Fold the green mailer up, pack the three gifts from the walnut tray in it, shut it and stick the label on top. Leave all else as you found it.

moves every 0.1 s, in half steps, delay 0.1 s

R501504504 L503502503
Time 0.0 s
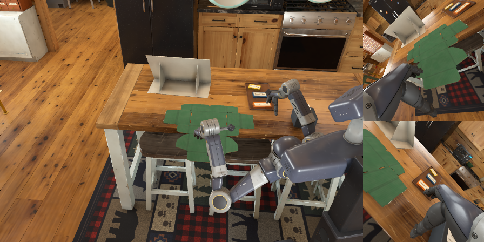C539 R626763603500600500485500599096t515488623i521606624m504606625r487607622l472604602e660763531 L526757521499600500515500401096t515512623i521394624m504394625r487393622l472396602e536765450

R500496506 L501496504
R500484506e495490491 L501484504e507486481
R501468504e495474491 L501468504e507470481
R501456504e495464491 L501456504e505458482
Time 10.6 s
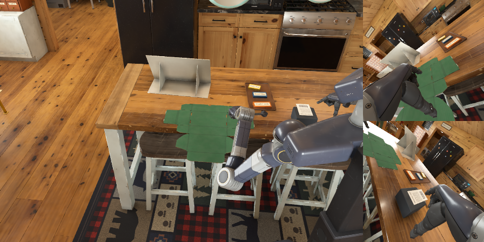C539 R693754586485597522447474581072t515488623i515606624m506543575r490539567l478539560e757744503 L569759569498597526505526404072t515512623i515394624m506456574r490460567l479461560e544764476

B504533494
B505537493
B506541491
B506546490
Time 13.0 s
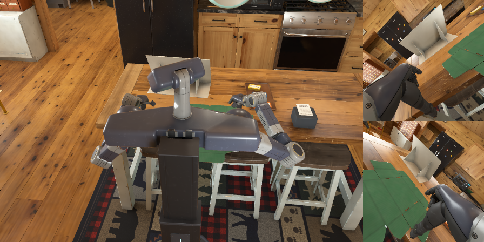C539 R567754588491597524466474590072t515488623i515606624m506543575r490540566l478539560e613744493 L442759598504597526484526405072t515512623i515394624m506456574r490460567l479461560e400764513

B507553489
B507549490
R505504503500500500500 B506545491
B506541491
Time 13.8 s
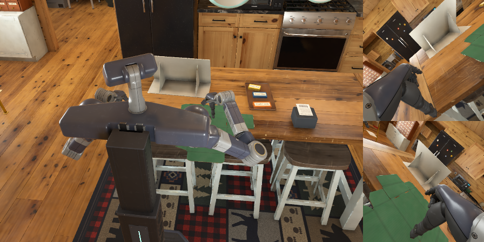C539 R533754593493597525472474592072t515488623i515606624m506543575r490540566l478539560e573744495 L409759611506597525478526406072t515512623i515394624m506456574r490460567l479461560e361764529

B502515497
B501510498
hold
hold
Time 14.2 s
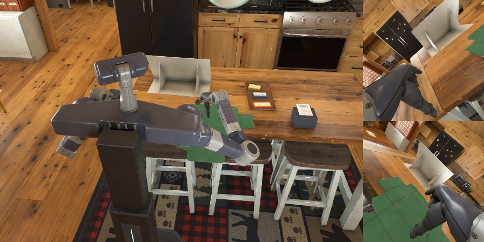C539 R528754594493597525472474593072t515488623i515606624m506543575r490540566l478539560e568744496 L405759613506597525477526406072t515512623i515394624m506456574r490460567l479461560e357764530

hold
hold
R500502506
hold
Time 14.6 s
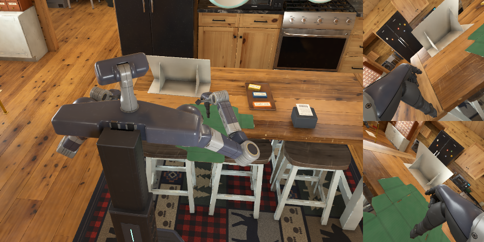C539 R529754594493597525473474593072t515488623i515606624m506543575r490540566l478539560e568744496 L406759612506597525477526406072t515512623i515394624m506456574r490460567l479461560e357764530

R499502504
hold
hold
R546508514498502499500 L574504544506498498500
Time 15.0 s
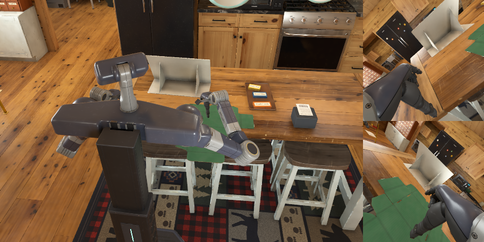C539 R529754594493597525472474593072t515488623i515606624m506543575r490540566l478539560e568744496 L405759612506597525477526406072t515512623i515394624m506456574r490460567l479461560e357764530

R590514525496504499500 L643506583514496498500
R608520530496506501500 L670508596516496498500e568482602
R603522527496504499500 L664508591517496495500e575476591
R594520524496504499500 L654508584517496495500e584476578
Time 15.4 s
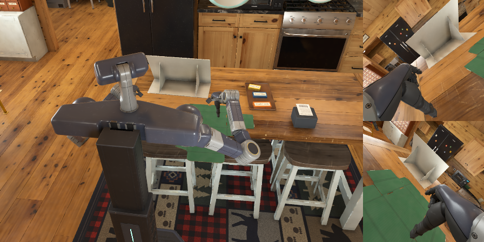C539 R549757599494597522475477594072t515488623i515606624m506543575r490540566l478539560e569742496 L438760631507593535481536409072t515512623i515394624m506456574r490460567l479461560e371758553

R583520521498504499500 L642510577517496495500e589476565
R576522518498504499500 L628512572516496498500e587474553
R574524519498504499500 L619514569513496496500e587474542
R567528519498504499500 L611516563513496496500e583474531
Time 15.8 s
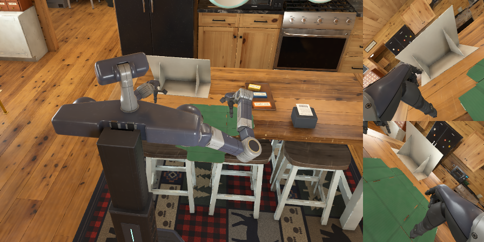C539 R567762602495598520478479595072t515488623i515606624m506543575r490540566l478539560e570740499 L466762646507589544484545412072t515512623i515394624m506456574r490460567l479461560e392751567

R559530519498504499500 L601518557512498497500
R552528515 L585518553510498497500
R545530512498502499500 L573520546510498497500
R536530511 L561520539508500498500
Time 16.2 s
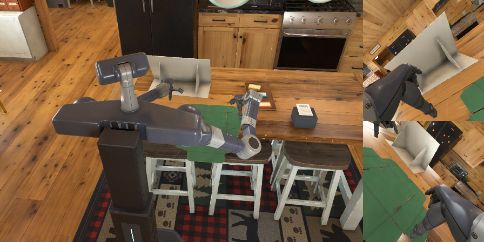C539 R578768605496598518480481596072t515488623i515606624m506543575r490540566l478539560e570740502 L485765657507586550487551415072t515512623i515394624m506456574r490460567l479461560e410744571

R528530511 L549520534506500498500
R521534509500502500500e500506477 L535522528506500498500
R515534508 L522526521
R508536506 L511530516
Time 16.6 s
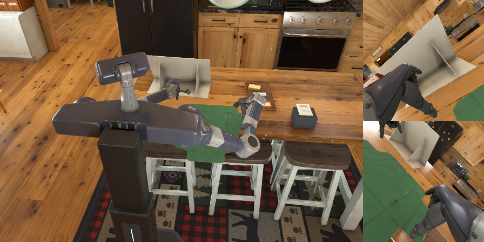C539 R583774606496598518481482596072t515488623i515606624m506543575r490540566l478539560e569740504 L492768661508584553487554417072t515512623i515394624m506456574r490460567l479461560e419741571

R504538505 L506536513
R503542503 L503546510
R502542501 L502548508
R503528503 L502532508
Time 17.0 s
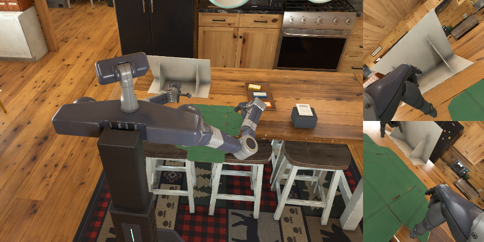C539 R584782606496598518480482596072t515488623i515606624m506543575r490540566l478539560e568743505 L492776662508584553487554417072t515512623i515394624m506456574r490460567l479461560e422741570

hold
hold
L502508508
R501506504 L503510510
R499518504 L504524507
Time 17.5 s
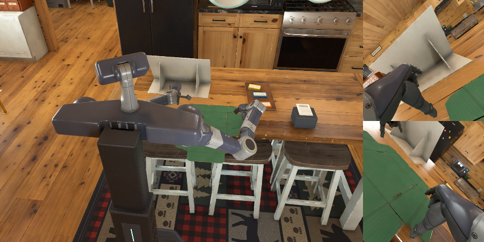C539 R584784606496598518481481596072t515488623i515606624m506543575r490540566l478539560e567745505 L492778662508584554487554417072t515512623i515394624m506456574r490460567l479461560e423742569

R497532505498500499500 L505536505
R497540505 L505544505
R496538507 L506542507
R498524507 L506530507
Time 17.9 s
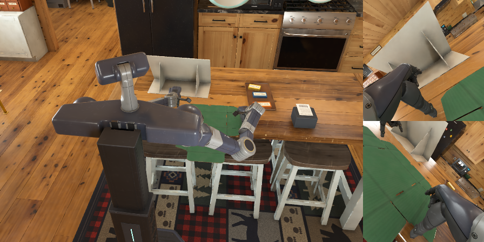C539 R583790606497598517481483597072t515488623i515606624m506543575r490540566l478539560e565747505 L492784662508584553487554417072t515512623i515394624m506456574r490460567l479461560e425743568

L503522510500498500500
L503520512
Rt502501501 Lt502503499
R502514506 L505520511
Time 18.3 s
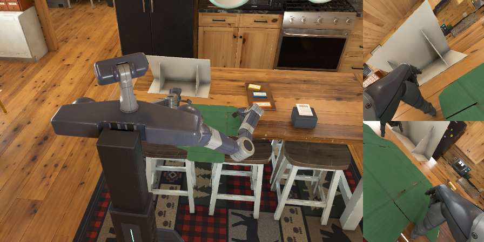C539 R583790606497599517480483597073t514487623i515606624m506543575r490540566l478539560e565747506 L493784661508584553488554417070t513510624i515394624m506456574r490460567l479461560e426743567

R498512507t502502501 L511516501t503504499
R492508508 L517514493500500500500
R485506513t503503501e503506466 L517512495t505506499
R480504516t504504502 L509512502500500500500
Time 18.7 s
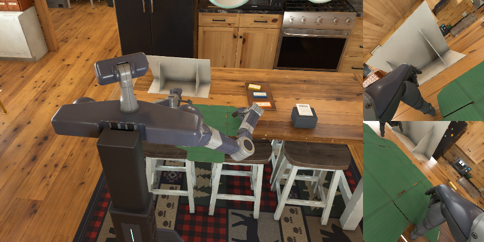C539 R582790607497599516480483597074t513485622i515606624m506543575r490540566l478539560e565747506 L494785659508585553487553416069t513510624i515394624m506456574r490460567l479461560e426743567

R473506522t504505502 L493512512t505506498
R466506528500500500500 L475512523t505506498e455516508
R461506532 L461512532
R456506535t503504502 L456512535t501504499
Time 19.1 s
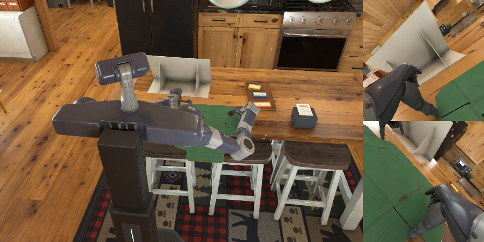C539 R576790610497599516480484597073t515487623i515606624m506543575r490540566l478539560e564747509 L491784661508585553487553416073t520514622i515394624m506456574r490460567l479461560e422744569

R453506534 L451514534498500501500t500502499
R449508535 L447514533t500501499
R445506534t504505502e501504487 L445514532498500501500t497500499
R441508533498502501500 L440512531498500501500t497499500
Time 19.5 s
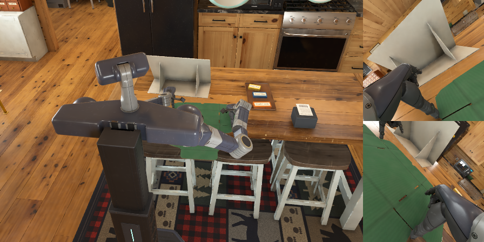C539 R566790617497599516480484597073t514486622i515606624m506543575r490540566l478539560e563747513 L480785666508585551487552416075t520515622i515394624m506456574r490460567l479461560e414745570

R438508530 L435512526496500501500
R433508529498500501500 L430510524496500501500t499499501
R428508526t505504502 L422512520494500502500t497499501e417522492
R426508527498500501500 L420512518494500502500e414520489
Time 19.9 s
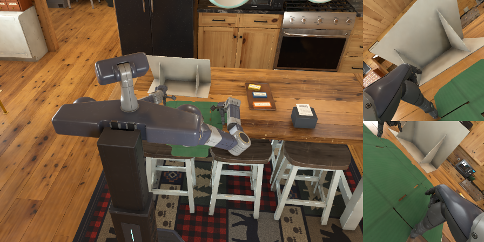C539 R552790622498599514480486597071t514489623i515606624m506543575r490540566l478539560e561747517 L466785670508587549487550414073t517513623i515394624m506456574r490460567l479461560e403747570

R424508525 L417514515492500502500t496500500e417520484
R422508526 L413514514492500502500e417520479
R420508524t503502501 L410514513494500502500e416518476
R420508524 L410514513494500502500
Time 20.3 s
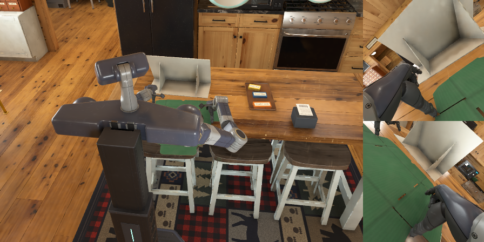C539 R536790626498599513480487597070t516490624i515606624m506543575r490540566l478539560e558747523 L448786671507589545487545412072t515512623i515394624m506456574r490460567l479461560e390749569

R420508526t502501501 L408514511494500502500
R418508527e487508512 L408514511494502502500t497501499
R418506527e485508513 L407514509494502502500
R418506527504500501500t502501501e482512511 L407512507
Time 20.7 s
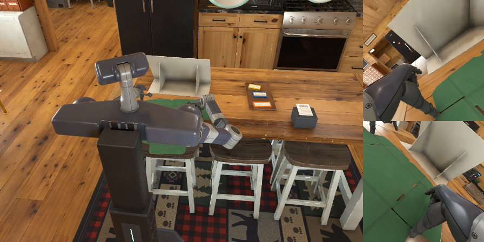C539 R518791630498599513480487597071t516489623i515606624m506543575r490540566l478539560e552748531 L429786672506591541487542410072t514513623i515394624m506456574r490460567l479461560e378748566

R420506526506502500500e480514510 L407512507496500501500
R420504524506502500500e478514510 L408512505t499500500
R422504524507500502500e474514511 L408510505496502501500
R424504525507500502500e474514511 L409510502t499500500
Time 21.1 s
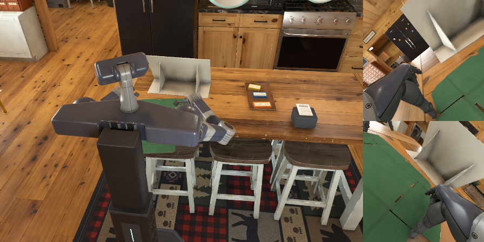C539 R500790635497599517481483597072t515488623i515606624m506543575r490540566l478539560e545749538 L409787672506592539487539409072t514513622i515394624m506456574r490460567l479461560e366745562

R424502525507500502500e472512512 L411510502498500501500t500499500
R424502525509500502500t502501501e472514510 L416510503
R428502526511500501500e470514510 L414510503
R430502526509500502500t501501500e469512509 L417510500
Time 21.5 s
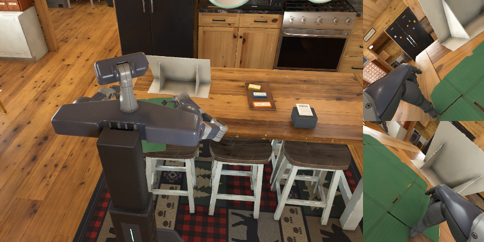C539 R484789639496597522481477595071t516488623i515606624m506543575r490540566l478539560e536749544 L390787671505592538487538409071t515512623i515394624m506456574r490460567l479461560e357741559

R432502523509500502500e469512509 L419510500t499501499
R434502523511500501500e471512506 L421510501t499503498
R438502523511500503500e471512506 L423514501502500499500t499504498
R440502523509500504500e470510504 L427518499t499504498
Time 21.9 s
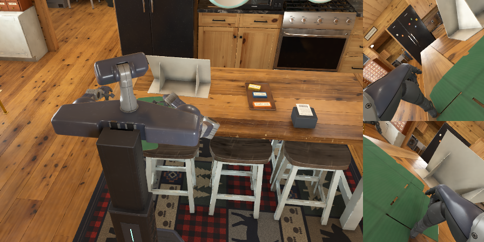C539 R469788644495595529481470594071t516489623i515606624m506543575r490540566l478539560e527750549 L373787669505592538487538409073t515513622i515394624m506456574r490460567l479461560e351738555

R443502520509500502500t501500500e472510504 L431518498t498503499
R448502521511500501500t501498499e474508503 L438510501502502501500t499500501
R452502520509500502500t501496498 L442504500504502501500t500499502
R455502517509500502500t500496498 L446502499t501497502
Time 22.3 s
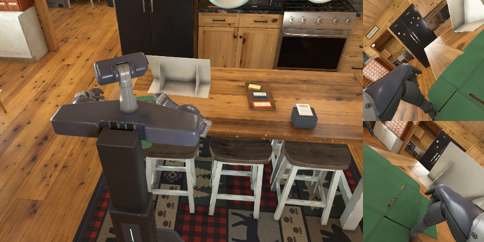C539 R457787647493593536482463591072t515487622i515606624m506543575r490540566l478539560e519749552 L359789667506592539487540409075t514515621i515394624m506456574r490460567l479461560e350742551

R461502515509500502500 L452504499
R467502515507500502500 L459502501
R478504512 L474504505
L490504507502500499500
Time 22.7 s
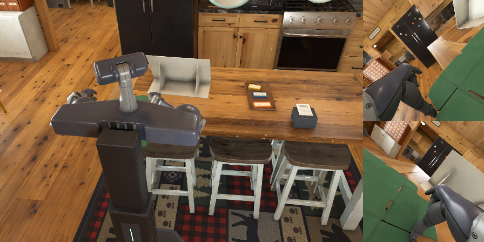C539 R448786650492591541482459589076t515484620i515606624m506543575r490540566l478539560e513749553 L350789665506591540487541410072t515513623i515394624m506456574r490460567l479461560e349743550

hold
hold
R517502501498500499500t501501501 L488494510
R529496498496500499500t500503502 L477480513502500499500e470484475
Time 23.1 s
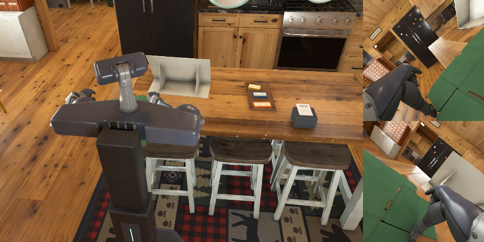C539 R448786650492591541482458589076t515484620i515606624m506543575r490540566l478539560e513749553 L350789665506591541487542410072t515513623i515394624m506456574r490460567l479461560e350743549

R531476500496500499500t500503502 L475458515504500501500e466480474
R529454498496500499500 L481446514504500501500e463478471
R537452492496500499500 L496450501502502499500e458478460
R550464478494500500500 L517462485500504500500e450478447
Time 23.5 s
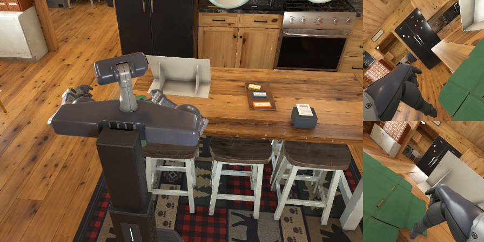C539 R455778648493592538482461590072t516487622i515606624m506543575r490540566l478539560e521747552 L345778667506590544487544411072t515513623i515394624m506456574r490460567l479461560e345738549

R567470458491500498500 L546470462496506501500
R585474439491502498500e585516447 L571474441492508502500
R604476417491504498500e596522426 L597476417490512503500
R622478400489504499500e597530402 L621480398488514503500
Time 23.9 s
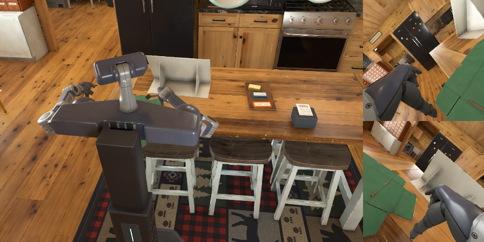C539 R471771637494594534483466592072t516487623i515606624m506543575r490540566l478539560e537750543 L357771656507591540482541411072t515513623i515394624m506456574r490460567l479461560e336731538

R638484383487504499500e594534376 L644486377484516502500
R647490370485506498500 L659488364482518503500
R652494360485506498500e523572330 L672492357481520505500
R657496357485506498500e440608328 L679496353479520506500
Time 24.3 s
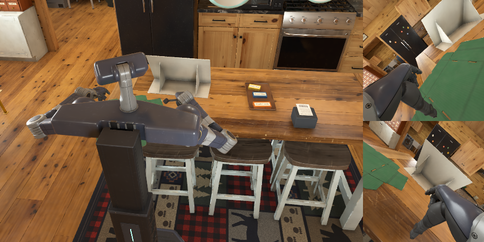C539 R501767609497596527487473595072t515487623i515606624m506543575r490540566l478539560e551760513 L389767627509595529470531410072t515513623i515394624m506456574r490460567l479461560e332732529

R623498391487504499500e410590380 L640498384483514505500
R557502451e445542445 L566498446
R513506494495500497500 L515504494496502499500
hold
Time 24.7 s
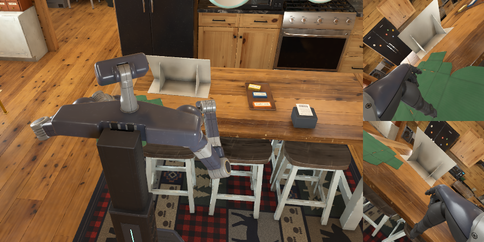C539 R521766590497598521489478597072t515487622i515606624m506543575r490540566l478539560e540771499 L412766606508598520462522410072t515513623i515394624m506456574r490460567l479461560e335734533

hold
hold
hold
L501502502
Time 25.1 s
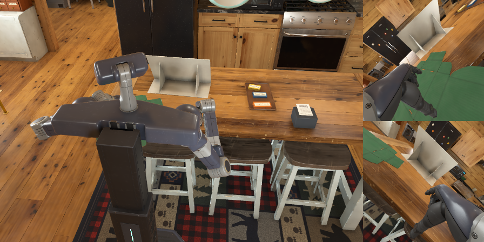C539 R521766590498598520489480597072t515487623i515606624m506543575r490540566l478539560e541771500 L412767607508598520462521410072t515513623i515394624m506456574r490460567l479461560e335734533

L501502504
hold
hold
hold
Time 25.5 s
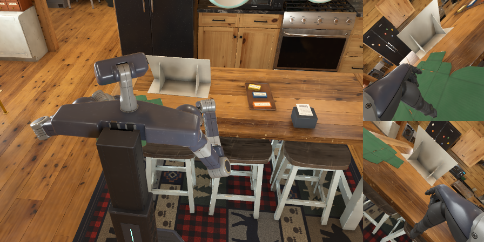C539 R521766590498598520489480597072t515487623i515606624m506543575r490540566l478539560e541771500 L412766607508598520462521410072t515513623i515394624m506456574r490460567l479461560e335734533

hold
B500502499
B499505496
B499509493
L497504503 B498513490
